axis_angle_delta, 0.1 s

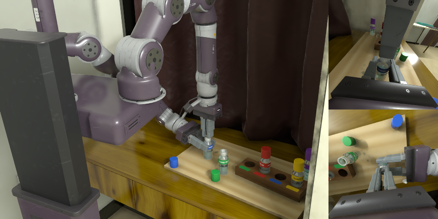R 366 -260 116, 0 0 -100, 26 97 0, 12. L 365 -263 67, -24 -93 -26, -97 25 0, 33. Base. Camera -734 -704 770, 79 44 -42, 46 -88 -6

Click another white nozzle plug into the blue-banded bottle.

right position: -0.1 0.0 0.1; rotation: 0.74 0.67 0.00 0.1; gripper: 2.3
left position: 0.0 0.0 -0.1; rotation: 0.91 0.40 -0.09 0.3; gripper: 3.1
base: 0.0 0.0 0.0
